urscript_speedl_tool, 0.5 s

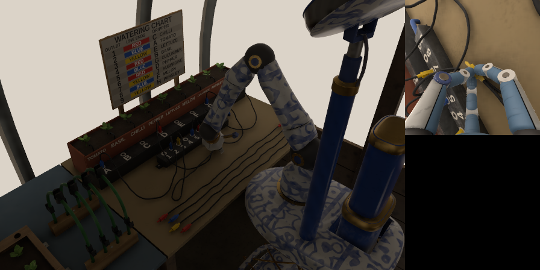R 42 1006 1217, 12 78 62, -38 61 -69, 3, tips 0 -4 145, 11 5 146, -11 5 146. Base. Camera 1037, -1 62 79, 100 1 0

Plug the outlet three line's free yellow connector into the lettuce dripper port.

speedl(in_tool([-0.064, -0.051, -0.086, -0.34, -0.20, 0.46]), a=5)
rq_move(255)
set_thumb([0.000, 0.006, -0.004])
set_index([-0.010, -0.006, -0.008])
set_middle([0.010, -0.007, -0.008])
set_base([0.000, 0.000, 0.000])
